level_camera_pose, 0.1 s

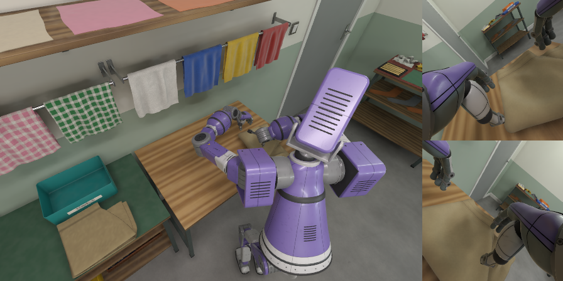R 359 944 828, 11 98 14, 64 -17 75, 60, tips 15 9 125, 21 84 125, 3 84 125, -13 85 122. L 243 943 955, 14 98 11, -80 17 -58, 59, tips 15 -10 125, 21 -84 126, 4 -84 126, -12 -84 121. Base. Camera 1052, 2 75 66, 100 -2 0
R590736457511598514564483575060t500500500i500500500m500500500r500500500 L561736489514598511420517442059t500500500i500500500m500500500r500500500 B500500500

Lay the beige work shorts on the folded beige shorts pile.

R590736457511598514564482575060i500499500r500499500 Lr500501500 B493528477
